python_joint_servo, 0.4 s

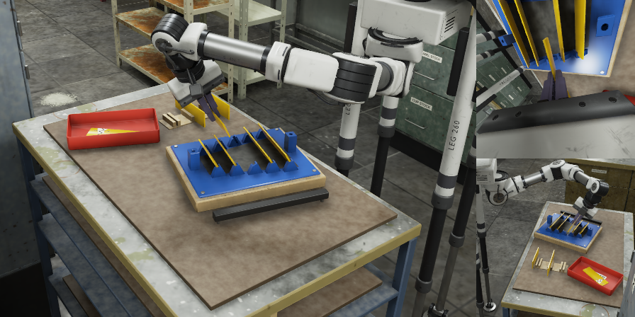R joints -17 108 85 84 51 112 41, 641 -229 138, -41 14 -90, 81 -41 -43, 2. Torso joints 591. Base. Camera 1550 567 750, -67 -53 -52, -63 78 2
arm.servo_j([-0.288, 1.893, 1.485, 1.473, 0.887, 1.952, 0.718])
arm.gripper.move(0.002)
torso.move(0.591)
base.move(0.000, 0.000, 0.000)

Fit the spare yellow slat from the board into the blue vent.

arm.servo_j([-0.401, 1.907, 1.572, 1.509, 0.842, 1.965, 0.870])
arm.gripper.move(0.000)
